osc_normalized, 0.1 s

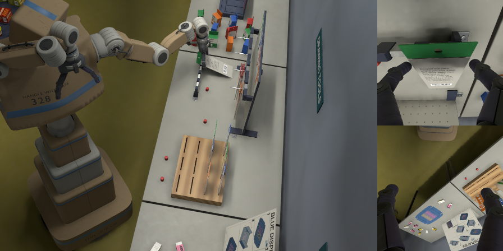R 253 49 537, 9 0 -100, 0 100 0, 126, tips 0 -74 146, 0 74 147. L 21 809 70, 13 17 -98, -76 64 1, 91, tips 0 54 146, 0 -53 147. Base. Camera 1239 -230 1729, -45 36 -82, 54 84 7

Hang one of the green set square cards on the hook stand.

[0.000, 0.000, 0.000, 0.000, 0.000, 0.000, -1.00, 0.000, 0.000, 0.000, 0.000, 0.000, 0.000, 0.000, 0.000, 0.000, 0.000, 0.000, 0.000, -0.35, 0.000, -0.039, 0.000, 0.000, 0.031, -0.002, 0.000, 0.000, 0.000]
